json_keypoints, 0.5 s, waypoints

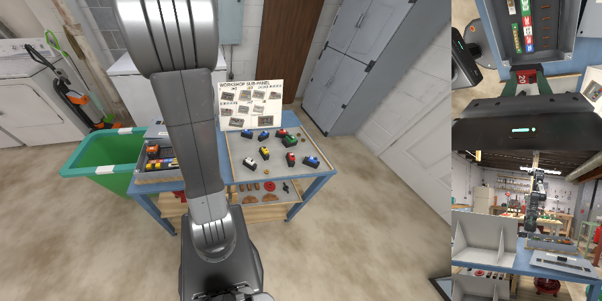R 434 -32 182, -1 -1 -100, 100 -10 -1, 39. Camera -91 -15 667, 66 -12 -74, -18 -98 0
{"arm": {"points": [435.3, -31.4, 301.6, 405.0, -29.4, 181.8, 463.9, -35.2, 181.4]}}

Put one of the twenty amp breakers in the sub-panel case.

{"arm": {"points": [499.3, 162.3, 300.9, 474.6, 163.6, 181.0, 523.7, 160.0, 180.9]}}
